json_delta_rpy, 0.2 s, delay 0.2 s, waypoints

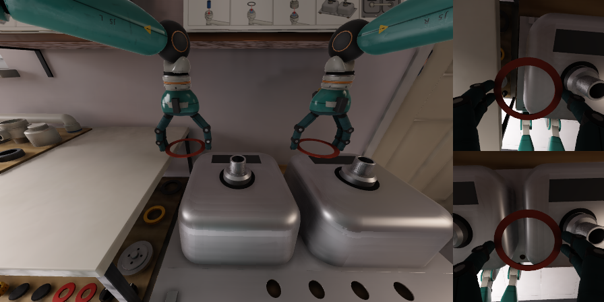R 577 -256 73, 0 -2 -100, 1 -100 2, 107, tips 0 -64 146, 12 60 147, -12 60 146. L 577 114 72, 1 2 -100, 1 -100 -2, 107, tips 0 63 146, 12 -62 147, -12 -62 147. Base. Head 0 30. Camera 198 -1 269, 87 0 -50, 0 -100 0

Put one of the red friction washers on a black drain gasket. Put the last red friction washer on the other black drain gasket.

{"right": {"position": {"x": 0.7, "y": 0.7, "z": 0.7}, "rotation": {"roll": 0.3, "pitch": 0.1, "yaw": 0.5}, "grip": 0.73, "thumb": {"thumb_x": 0.0, "thumb_y": 2.8, "thumb_z": 0.5}, "index": {"index_x": 0.0, "index_y": -2.1, "index_z": -0.2}, "middle": {"middle_x": 0.0, "middle_y": -2.3, "middle_z": 0.6}}, "left": {"position": {"x": -0.8, "y": 1.6, "z": 0.0}, "rotation": {"roll": 0.0, "pitch": 0.0, "yaw": 0.5}, "grip": 0.73, "thumb": {"thumb_x": 0.0, "thumb_y": -2.6, "thumb_z": 0.6}, "index": {"index_x": 0.0, "index_y": 3.0, "index_z": 0.7}, "middle": {"middle_x": 0.0, "middle_y": 0.7, "middle_z": 0.2}}, "base": {"forward": 1.1, "left": -66.2, "turn_left": 0.1}, "head": {"pan": -0.2, "tilt": -0.1}}
